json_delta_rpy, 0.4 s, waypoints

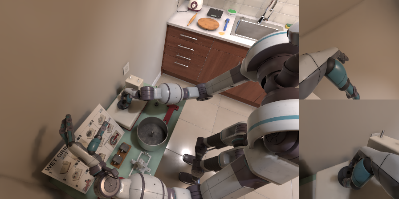R 735 -30 117, 37 34 -87, 68 -73 0, 27, tips 23 25 153, 22 90 154, 9 54 88. L 693 319 467, 33 -94 12, -84 -35 -41, 119, tips 21 14 152, 30 -130 154, 6 -130 154. Base. Camera 384 512 1030, 16 -56 -81, -94 -34 4

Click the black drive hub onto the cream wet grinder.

{"right": {"position": {"x": 3.3, "y": -1.9, "z": -0.8}, "rotation": {"roll": -0.3, "pitch": 0.0, "yaw": -0.1}, "grip": 0.10, "thumb": {"thumb_x": -1.7, "thumb_y": 5.1, "thumb_z": -0.5}, "index": {"index_x": 0.6, "index_y": -5.4, "index_z": -0.7}, "middle": {"middle_x": 0.0, "middle_y": 0.0, "middle_z": 0.1}}, "left": {"position": {"x": 0.9, "y": 0.0, "z": -0.1}}, "base": {"forward": 0.0, "left": 0.1, "turn_left": 0.0}}
